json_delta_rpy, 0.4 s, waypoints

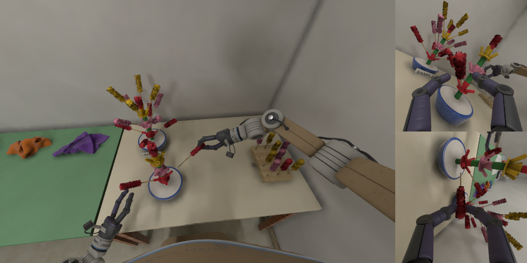R 481 -67 219, 16 80 -57, -5 58 81, 14, tips 0 -16 145, 0 15 145. L 323 245 153, 86 -45 26, -51 -62 60, 41, tips 0 29 146, 0 -28 146. Base. Head -6 49. Camera 93 -7 764, 66 -7 -75, -10 -99 0

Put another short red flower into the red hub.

{"right": {"position": {"x": -6.2, "y": 14.6, "z": -5.8}, "rotation": {"roll": 0.8, "pitch": -0.1, "yaw": 0.9}, "grip": 0.00, "thumb": {"thumb_x": 0.0, "thumb_y": 7.5, "thumb_z": -2.9}, "index": {"index_x": 0.0, "index_y": -9.1, "index_z": -3.1}}, "left": {"position": {"x": 0.0, "y": 0.1, "z": 0.0}, "grip": 0.33, "thumb": {"thumb_x": 0.0, "thumb_y": 0.5, "thumb_z": -0.1}, "index": {"index_x": 0.0, "index_y": -0.6, "index_z": -0.1}}, "base": {"forward": 0.0, "left": 0.1, "turn_left": 0.0}, "head": {"pan": -0.1, "tilt": 0.1}}
